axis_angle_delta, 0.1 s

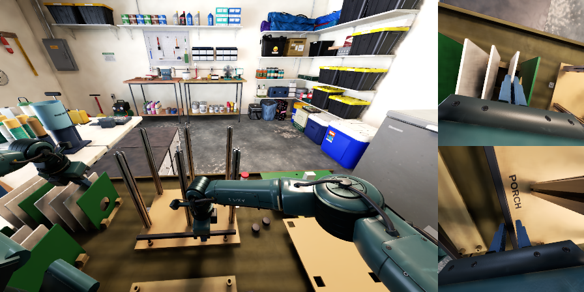R 360 170 59, 0 0 -100, 92 38 0, 21. L 329 644 164, 32 13 -94, 39 -92 0, 3. Base. Head 19 31. Camera 114 30 571, 81 28 -51, 33 -94 0

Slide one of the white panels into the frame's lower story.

right position: 0.0 0.0 1.3
left position: 0.0 0.0 0.8; rotation: 0.33 -0.47 -0.82 0.1; gripper: 0.0
